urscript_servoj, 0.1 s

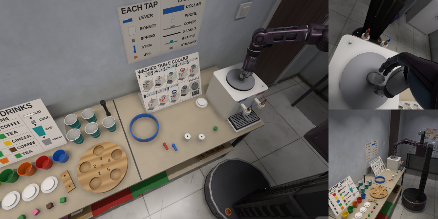R joints 100 14 -118 66 125 -77 -111, 539 -47 296, 33 -16 -93, -83 41 -37, 31, tips 12 18 104, 20 61 105, 5 61 105, -8 34 55, -18 33 50. Torso joints 781. Base. Camera 108 670 988, 47 -24 -85, -42 -91 2
servoj([1.7444, 0.2361, -2.0527, 1.1505, 2.1785, -1.3375, -1.9400])
rq_move(158)
set_thumb([0.012, 0.018, 0.104])
set_index([0.020, 0.061, 0.105])
set_middle([0.005, 0.061, 0.105])
set_ring([-0.008, 0.034, 0.055])
set_little([-0.018, 0.033, 0.050])
set_torso([0.781])
set_base([0.000, 0.000, 0.0000])

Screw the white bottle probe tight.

servoj([1.7448, 0.2359, -2.0532, 1.1504, 2.1780, -1.3373, -1.9372])
rq_move(177)
set_thumb([0.012, 0.022, 0.104])
set_index([0.020, 0.056, 0.105])
set_middle([0.005, 0.057, 0.105])
set_ring([-0.009, 0.034, 0.055])
set_little([-0.017, 0.033, 0.050])
set_base([0.000, 0.000, 0.0001])
